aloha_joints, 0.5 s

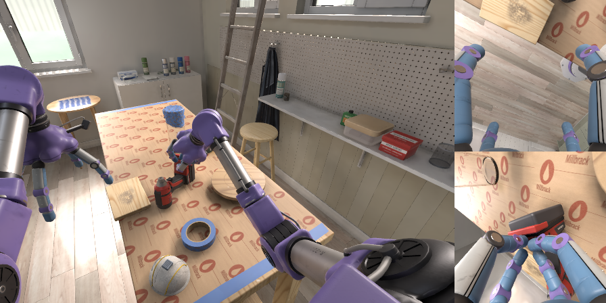R joints 35 20 90 61 -107 -103, 770 -360 1044, 60 12 -79, -63 68 -38, 19, tips 0 -18 178, 10 -2 174, 0 20 179, -20 0 179. L joints 75 -21 40 62 -157 151, 736 7 1140, 0 0 -100, -42 -91 0, 195, tips 0 110 179, 110 0 179, 0 -110 179, -110 0 179. Camera 88 -54 1551, 66 -52 -54, -62 -78 0
[1.313, -0.369, 0.699, 1.081, -2.739, 2.632, 1.00, 0.000, 0.110, 0.179, 0.110, 0.000, 0.179, 0.000, -0.110, 0.179, -0.110, 0.000, 0.179, 0.613, 0.342, 1.578, 1.058, -1.868, -1.794, 0.10, 0.000, -0.018, 0.178, 0.010, -0.002, 0.174, 0.000, 0.020, 0.179, -0.020, 0.000, 0.179]

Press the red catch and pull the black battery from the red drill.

[1.322, -0.369, 0.679, 1.059, -2.711, 2.610, 1.00, 0.000, 0.110, 0.179, 0.110, 0.000, 0.179, 0.000, -0.110, 0.179, -0.110, 0.000, 0.179, 0.609, 0.347, 1.537, 1.054, -1.829, -1.696, 0.16, 0.000, -0.029, 0.181, 0.055, 0.004, 0.187, 0.000, 0.022, 0.179, -0.021, 0.000, 0.179]
